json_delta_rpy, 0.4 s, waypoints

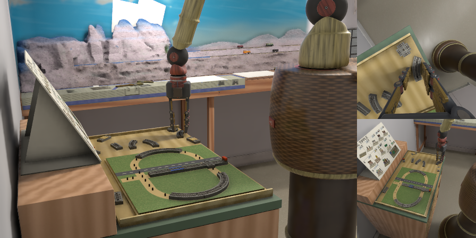R 509 -210 44, 0 0 -100, -99 15 0, 35. Base. Camera 595 1295 468, -5 -97 -25, -100 6 -3

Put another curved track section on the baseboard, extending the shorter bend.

{"arm": {"position": {"x": 1.1, "y": 3.3, "z": -5.5}}, "base": {"forward": 0.2, "left": -0.1, "turn_left": 0.0}}
